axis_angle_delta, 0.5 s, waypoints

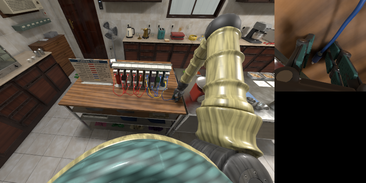R 587 -605 20, 0 0 -100, 96 26 0, 36. Base. Head -17 48. Camera 126 -25 825, 64 -20 -74, -29 -96 0

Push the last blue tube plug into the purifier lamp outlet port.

position: 0.0 0.0 0.0; gripper: 0.0
base: -0.1 0.0 0.0
